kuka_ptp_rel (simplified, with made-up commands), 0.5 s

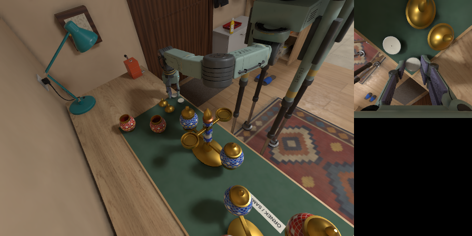R joints -10 106 98 115 79 76 -145, 533 -325 39, 0 0 -100, 67 -74 0, 37. Torso joints 612. Base. Camera 926 312 664, -34 -57 -75, -76 63 -14

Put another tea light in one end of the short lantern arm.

PTP_REL {A1 -2.01, A2 2.11, A3 -3.25, A4 0.08, A5 -3.21, A6 2.02, A7 1.71}
GRIP(33.8)
